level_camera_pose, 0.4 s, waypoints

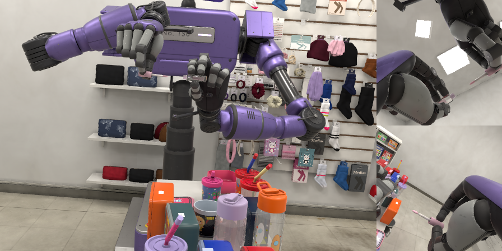R -141 89 1192, -7 91 -41, -15 -41 -90, 2, tips 29 61 196, 31 100 198, 11 78 113, -17 74 100, -38 72 91. L 30 85 1183, -17 -10 -98, -2 99 -10, 14, tips 27 -61 217, 41 -102 219, 11 -101 219, -17 -75 98, -39 -73 89. Camera 455, 1 20 98, 100 -7 0
R465522548493591459485459410002t500500500i500500500m500500500r500500500l500500500 L507521546483490402498599490014t500500500i500500500m500500500r500500500l500500500

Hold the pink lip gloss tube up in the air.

R469522547493591460484459410000t501504499i501496498m500499501r500500499l501500500 L508521546483490402498599490000t501488496i499506498m500505498l501501500
